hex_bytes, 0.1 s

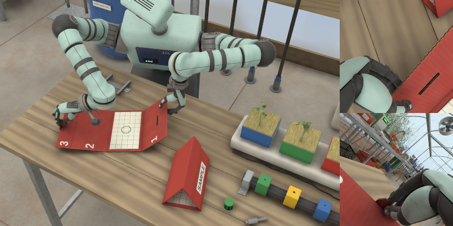R -387 982 925, -45 89 0, -89 -45 -1, 0, tips 13 33 104, 19 44 105, 3 45 105. L -19 950 961, -72 70 4, -70 -72 4, 22, tips 13 -22 104, 17 -56 105, 3 -57 105. Base. Camera 1027, 0 71 70, 100 0 0

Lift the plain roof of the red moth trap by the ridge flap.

8057FB7FF7307FC7FCFFF7F77CB81E7FC80E807800800800800800800800800800B8C800800800800800800800800800800800800
